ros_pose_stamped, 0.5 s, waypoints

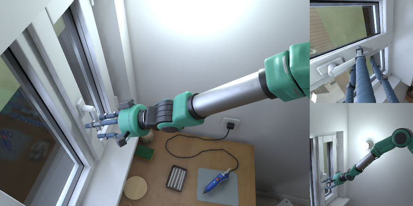R 796 649 1256, 63 62 -47, 6 -65 -76, 58. Camera 286 703 1965, 54 -31 -78, -53 -84 -3
pose: {position: {x: 0.7962, y: 0.6492, z: 1.2559}, orientation: {x: -0.851, y: 0.114, z: -0.314, w: 0.406}}
gripper: {position: 0.0582}

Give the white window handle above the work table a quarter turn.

pose: {position: {x: 0.8030, y: 0.6510, z: 1.2543}, orientation: {x: -0.850, y: 0.114, z: -0.314, w: 0.408}}
gripper: {position: 0.0104}
